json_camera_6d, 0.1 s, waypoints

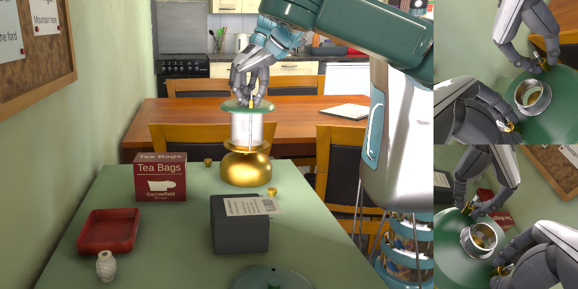R 82 -154 1060, 0 95 32, -84 18 -52, 10, tips 15 33 124, 24 58 126, 7 59 126. L 92 -117 950, 0 95 32, 92 13 -37, 10, tips 15 -33 124, 24 -59 126, 6 -59 126. Base. Camera 441, 0 -95 -32
{"right": {"position": [0.082, -0.154, 1.060], "rotation": [0.546, 0.271, -0.793, -0.838, 0.176, -0.516], "gripper": 0.010, "thumb": [0.015, 0.033, 0.124], "index": [0.024, 0.058, 0.126], "middle": [0.007, 0.059, 0.126]}, "left": {"position": [0.092, -0.117, 0.950], "rotation": [0.390, -0.297, 0.872, 0.921, 0.125, -0.369], "gripper": 0.010, "thumb": [0.015, -0.033, 0.124], "index": [0.024, -0.059, 0.126], "middle": [0.006, -0.059, 0.126]}, "base": [0.000, 0.000, 0.000]}

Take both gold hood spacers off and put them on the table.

{"right": {"position": [0.082, -0.154, 1.060], "rotation": [0.542, 0.269, -0.796, -0.840, 0.176, -0.513], "gripper": 0.000, "thumb": [0.016, 0.041, 0.122], "index": [0.023, 0.055, 0.124], "middle": [0.006, 0.055, 0.124]}, "left": {"position": [0.092, -0.116, 0.950], "rotation": [0.383, -0.301, 0.873, 0.924, 0.125, -0.362], "gripper": 0.000, "thumb": [0.016, -0.039, 0.122], "index": [0.023, -0.056, 0.125], "middle": [0.006, -0.056, 0.125]}, "base": [0.000, 0.000, 0.000]}
